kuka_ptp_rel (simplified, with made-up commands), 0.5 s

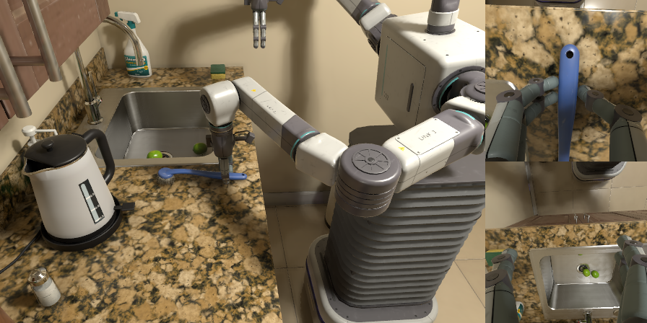R joints 148 60 -122 96 -66 101 122, 488 -318 260, 0 0 -100, 0 100 0, 126, tips 0 -75 146, 12 74 147, -12 74 147. L joints 89 33 -81 95 87 -94 -28, 609 119 18, -6 -5 -100, 1 100 -5, 23, tips 0 23 145, 12 -18 147, -12 -17 147. Torso joints 230. Camera 611 871 628, -5 -80 -60, -100 6 1

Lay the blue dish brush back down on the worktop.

L: GRIP(36.3)
L: SET_thumb({thumb_x 0.0, thumb_y 5.0, thumb_z 0.2})
L: SET_index({index_x 0.0, index_y -8.6, index_z 0.5})
L: SET_middle({middle_x 0.0, middle_y -7.2, middle_z 0.2})
